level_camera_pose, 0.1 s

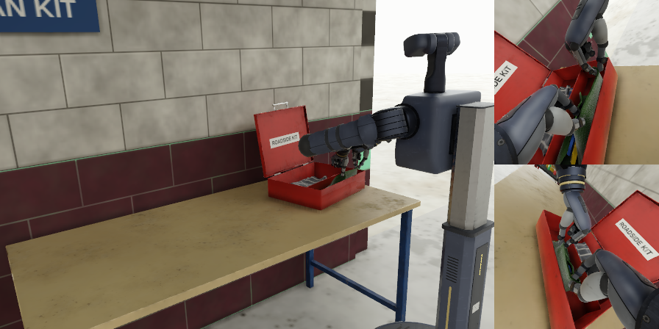R 545 555 1985, -20 98 -3, -97 -20 -12, 0, tips 18 40 123, 18 56 124, 7 45 62, -10 43 56, -22 42 51. L 449 568 1912, 0 99 10, -4 10 -99, 0, tips 16 -38 125, 17 -52 126, 7 -45 62, -10 -43 56, -22 -41 51. Base. Camera 697, -1 25 97, 100 4 0
R636639746480598497403480488000t500500500i500500500m500500500r500500500l500500500 L612642728500599510496510401000t500500500i500500500m500500500r500500500l500500500 B500500500

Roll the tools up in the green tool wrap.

R636639745478598497403478488000t499514494i501486495 L613642727500599517501517401000t501478492i503522490r499500500l501501501
